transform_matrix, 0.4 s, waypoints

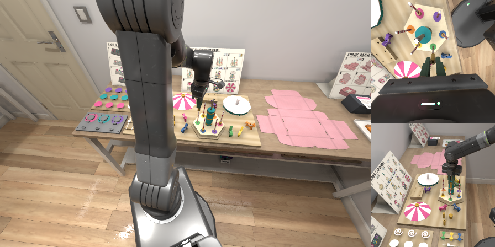R 369 -299 192, 0 0 -100, -71 71 0, 13. Camera -98 -31 685, 59 -24 -77, -38 -92 0
matrix: -0.706 -0.708 -0.001 0.369 -0.708 0.706 -0.001 -0.299 0.001 0.000 -1.000 0.192; gripper: 0.013

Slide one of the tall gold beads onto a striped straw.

matrix: -0.706 -0.708 0.000 0.368 -0.708 0.706 -0.002 -0.298 0.001 -0.002 -1.000 0.154; gripper: 0.010
